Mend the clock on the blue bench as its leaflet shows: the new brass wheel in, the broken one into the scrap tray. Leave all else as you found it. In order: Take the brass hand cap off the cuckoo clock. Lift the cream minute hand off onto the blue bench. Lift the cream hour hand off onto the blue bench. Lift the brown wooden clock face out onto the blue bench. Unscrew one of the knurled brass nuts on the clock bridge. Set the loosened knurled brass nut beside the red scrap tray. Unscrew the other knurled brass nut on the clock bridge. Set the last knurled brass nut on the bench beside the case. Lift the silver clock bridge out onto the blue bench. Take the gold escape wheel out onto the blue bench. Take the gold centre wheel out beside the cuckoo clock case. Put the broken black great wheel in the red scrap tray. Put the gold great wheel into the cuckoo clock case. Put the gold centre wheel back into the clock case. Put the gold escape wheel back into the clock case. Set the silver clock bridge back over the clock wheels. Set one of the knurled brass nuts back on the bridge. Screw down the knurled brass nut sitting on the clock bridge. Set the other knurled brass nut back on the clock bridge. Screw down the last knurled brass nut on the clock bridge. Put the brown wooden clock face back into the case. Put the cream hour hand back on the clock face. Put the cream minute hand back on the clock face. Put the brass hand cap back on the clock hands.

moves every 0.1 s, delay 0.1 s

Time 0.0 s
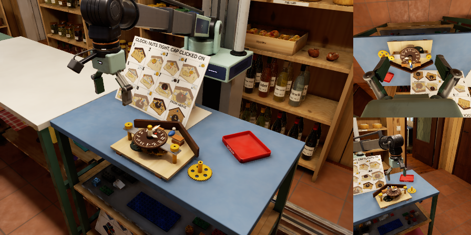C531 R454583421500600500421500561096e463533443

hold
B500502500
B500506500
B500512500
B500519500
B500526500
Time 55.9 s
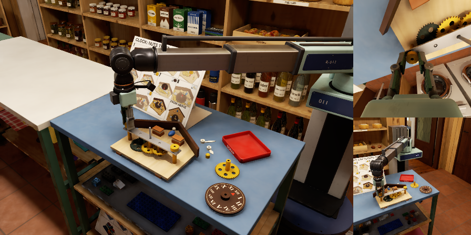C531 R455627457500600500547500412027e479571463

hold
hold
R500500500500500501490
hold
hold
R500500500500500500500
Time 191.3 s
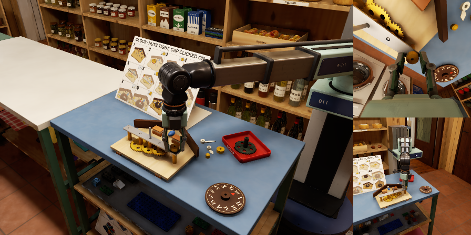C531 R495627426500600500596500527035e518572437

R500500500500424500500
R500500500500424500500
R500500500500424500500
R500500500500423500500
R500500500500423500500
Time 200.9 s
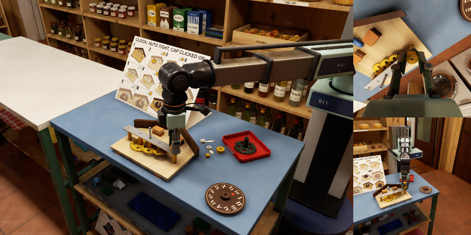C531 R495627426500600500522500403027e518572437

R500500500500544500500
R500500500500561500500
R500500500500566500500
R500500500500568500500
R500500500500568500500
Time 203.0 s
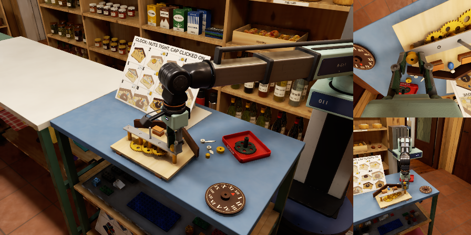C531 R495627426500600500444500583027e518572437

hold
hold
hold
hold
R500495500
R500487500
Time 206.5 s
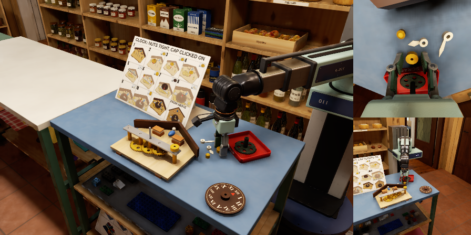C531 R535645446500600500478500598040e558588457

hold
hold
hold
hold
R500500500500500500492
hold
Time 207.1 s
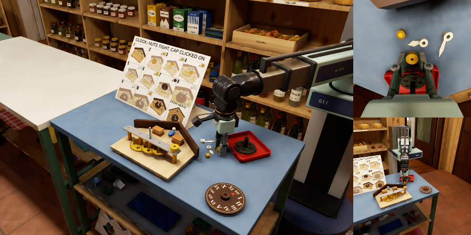C531 R535645446500600500478500598027e558588457

hold
R500492500
R498484500500498500500
R488474501500491500500
R475469503500484499500
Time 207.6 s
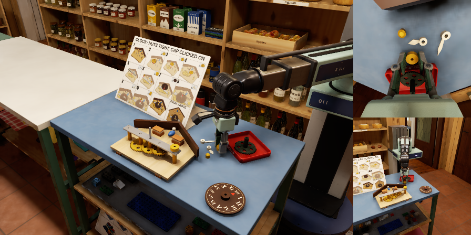C531 R534641446500600500475500597027e557584457

R459468505500481499500
R447470507500481500500
R440474509500483500500
R437478509501485500500
R435480509501487500500
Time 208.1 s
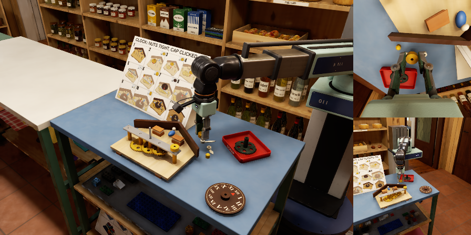C531 R513629449501600500451501587027e536574459

R435481509500487501500
R434482509500487501500
R434484509500487501500
R434485509500487500500
R434486509500487500500
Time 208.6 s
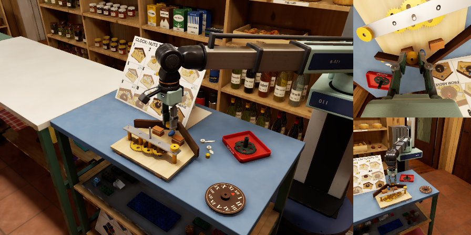C531 R485621453500600500436500576027e509567460

R434488509500486500500
R435491509500485501500
R441498508500482501500
R450505507500481501500
R466511505500483500500
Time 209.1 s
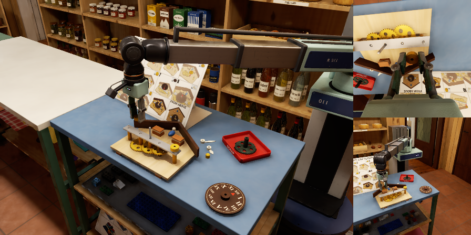C531 R459619457500600500419500559027e483565463

R482513502500488500500
R493510501
R498506500
hold
hold
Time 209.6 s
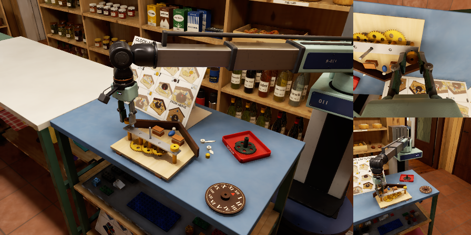C531 R455623457500600500414500550027e479568463

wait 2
R500502500
R500504500
R500505500
R500505500
R500505500
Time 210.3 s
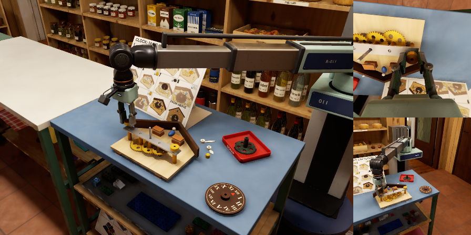C531 R455624457500600500414500550027e479569463

R500506500
R500506500
R500505500
R500503500
R500502500
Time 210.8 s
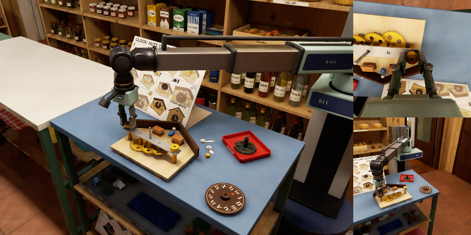C531 R455626457500600500414500550027e479571463

hold
hold
R500501500500522500500
R500501500500545500500
R500501500500563500500
R500501500500569500500
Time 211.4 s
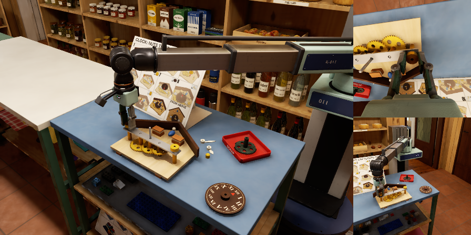C531 R455626457500600500440500580027e479571463

R500501500500570500500
R500501500500571500500
R500501500500571500500
R500501500500571500500
R500501500500571500500
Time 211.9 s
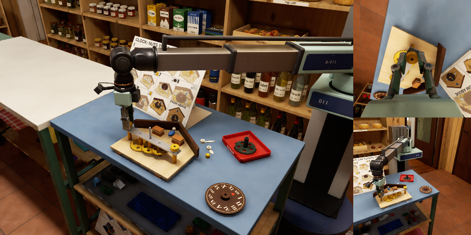C531 R455626457500600500537500593027e479571464

R500501500500571500500
R500501499500571500500
R500501499500572500500
R500501499500572500500
R500501499500571500500
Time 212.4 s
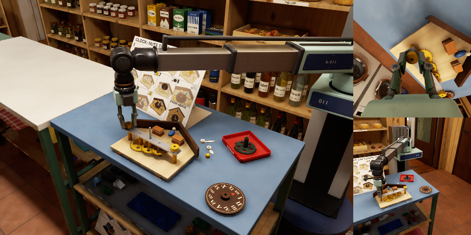C531 R455626457500600500599500516027e479571463

R500501499500571500500
R500501499500571500500
R499501499500571500500
R499501499500567500500
R499501499500548500500
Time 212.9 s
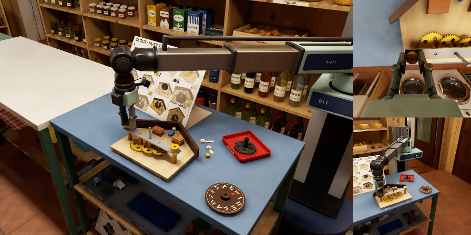C531 R455626457500600500565500424027e479571463

R499501500500527500500
hold
hold
hold
hold
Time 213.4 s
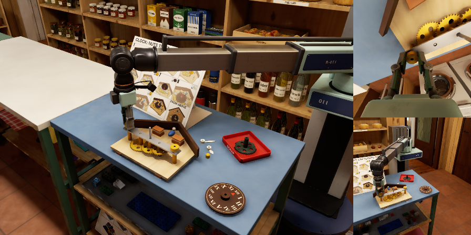C531 R455626457500600500546500411026e479571463

R500501500500495500510
R500501500500488500509
R500501500500468500500
R500500500500447500500
R500500500500432500500
R500500500500426500500
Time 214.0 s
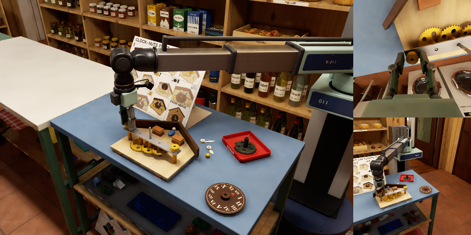C531 R455627457500600500570500429036e479572463

R500500500500425500500
R500500500500424499500
R500500500500424499500
R500500500500424500500
R500500500500424500500
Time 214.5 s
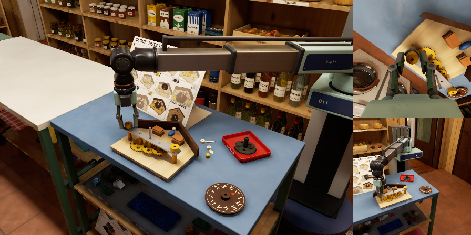C531 R455627457500600500596500529036e479572463

R500500500500423500500
R500500500500423500500
R500500500500423500500
R500500500500424500500
R500500500500424500500
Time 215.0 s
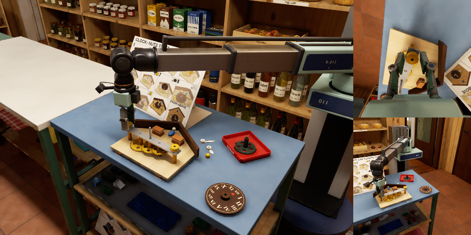C531 R455627457500600500506500600036e479572463

R500500500500424500500
R500500500500424500500
R500500500500424500500
R500500500500424500500
R500500500500424500500
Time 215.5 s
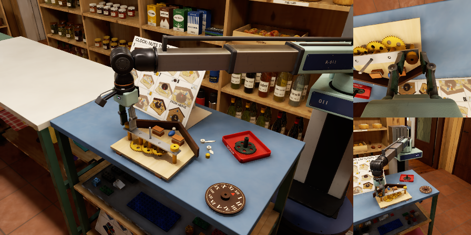C531 R455627457500600500420500559036e479572464

R500500500500424500500
R500500500500423500500
R500500500500423500500
R500500500500423500500
R500500500500424501500
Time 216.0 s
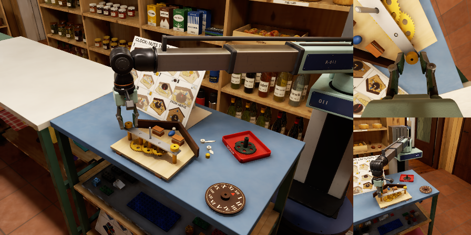C531 R455627457500600500417500445036e479572463

R500500500500424501500
R500500500500428500485
R500500500500448500500
hold
hold
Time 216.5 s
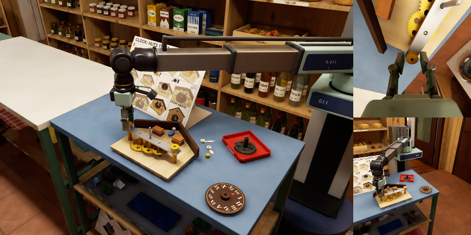C531 R455627457500600500497500400031e479572463

R500500500500497500500
hold
R500500500500500500492
hold
hold
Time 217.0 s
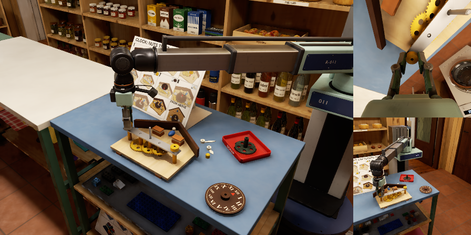C531 R455627457500600500502500400026e479572463

R500500500500525500500
R500500500500550500500
R500500500500568500500
R500500500500574500500
R500500500500576500500
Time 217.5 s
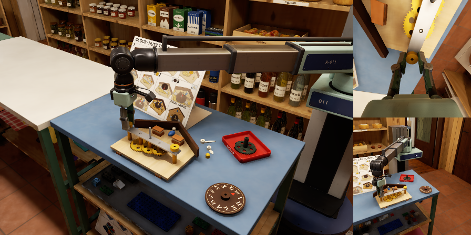C531 R455627457500600500450500413026e479572464

R500500499500577500500
R500500499500578500500
R500500499500578500500
R500500499500578500500
R500500499500577500500
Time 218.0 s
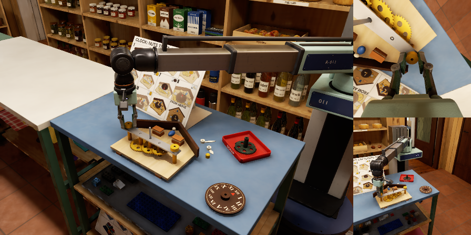C531 R455627457500600500400500507026e479572463

R500500499500577500500
R499500499500577500500
R499500499500578500500
R499500499500578500500
R499500499500578500500
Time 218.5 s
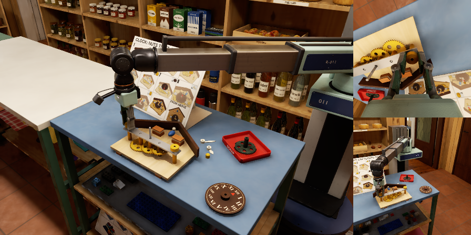C531 R455627457500600500463500593026e479572463

R499500500500577501500
R499500500500577501500
R499500500500577501500
R499500500500578500500
R499500500500578500500
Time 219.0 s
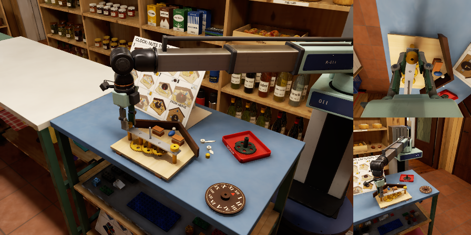C531 R455627457500600500559500581026e479572463

R499500500500578500500
R500500500500577501500
R500500500500577501500
R500500500500577500500
R500500500500578500500
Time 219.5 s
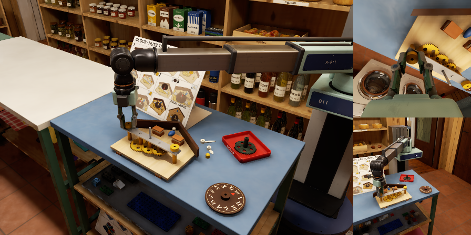C531 R455627457500600500596500471026e479572463

R500500500500574500500
R500500500500553500500
hold
hold
R500500500500503500500
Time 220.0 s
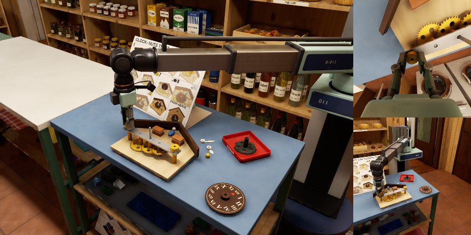C531 R455627457500600500548500412026e479572463

hold
hold
hold
R500500500500496500510
R500500500500488500509
R500500500500468500500
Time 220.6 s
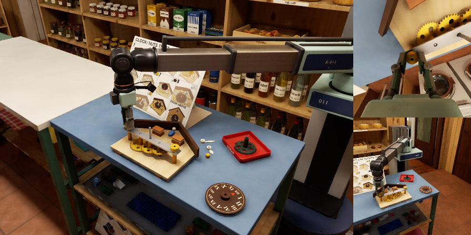C531 R455627457500600500548500412028e479572463

R500499500500447500500
R500499500500432500500
R500500500500426500500
R500500500500424500500
R500500500500424500500
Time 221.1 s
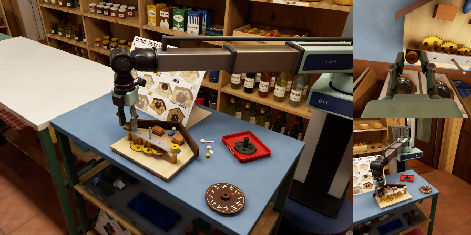C531 R455627457500600500593500464035e479572463

R500500500500424500500
R500500500500424500500
R500500500500424500500
R500500500500424500500
R500500500500424500500
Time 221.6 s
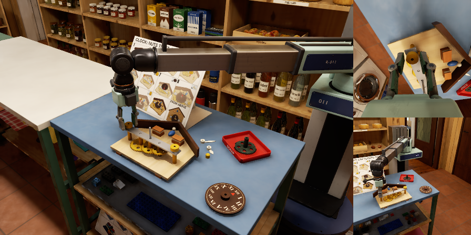C531 R455627457500600500566500575035e479572463

R500500500500424500500
R500500500500423500500
R500500500500423500500
R500500500500424500500
R500500500500424500500
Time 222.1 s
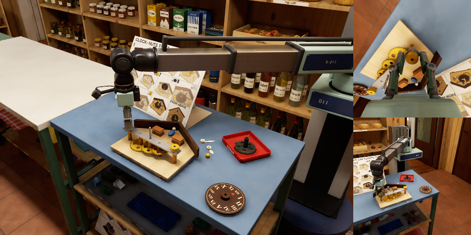C531 R455627457500600500462500593035e479572463

R500500500500424500500
R500500500500424500500
R500500500500424500500
R500500500500423500500
R500500500500423500500
